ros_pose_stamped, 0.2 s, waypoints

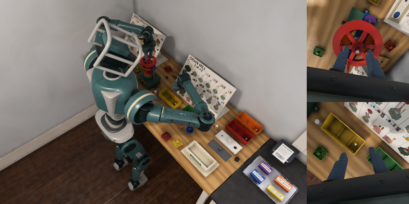R 423 -121 192, 20 26 -94, 80 -60 1, 47. L 428 223 255, 0 0 -100, 97 24 0, 37. Base. Camera -333 -783 1371, 38 47 -79, 78 -63 0
right_pose: {position: {x: 0.4231, y: -0.1213, z: 0.1922}, orientation: {x: -0.882, y: -0.440, z: -0.152, w: 0.072}}
right_gripper: {position: 0.0474}
left_pose: {position: {x: 0.4278, y: 0.2233, z: 0.2547}, orientation: {x: -0.618, y: -0.786, z: -0.001, w: 0.001}}
left_gripper: {position: 0.0373}
base: {forward: 0.0000, left: 0.0000, turn_left: 0.000}

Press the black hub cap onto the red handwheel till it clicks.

right_pose: {position: {x: 0.4274, y: -0.2863, z: 0.1471}, orientation: {x: -0.831, y: -0.545, z: -0.097, w: 0.046}}
left_pose: {position: {x: 0.4608, y: 0.3035, z: 0.3363}, orientation: {x: -0.806, y: -0.587, z: -0.073, w: 0.038}}
base: {forward: 0.0000, left: -0.0002, turn_left: 0.000}
